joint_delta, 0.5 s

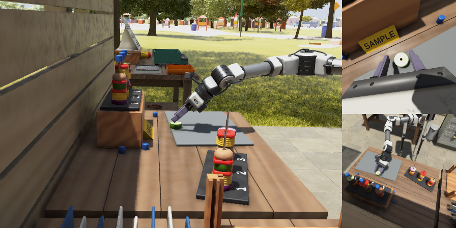R joints 69 91 -97 77 -122 50 52, 894 -396 53, 61 -36 -71, -51 -86 0, 53. Torso joints 570. Base. Camera 1359 780 403, -34 -90 -26, -94 34 3

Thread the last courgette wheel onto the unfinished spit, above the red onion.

R502496486500493487508500 T501 B500500500
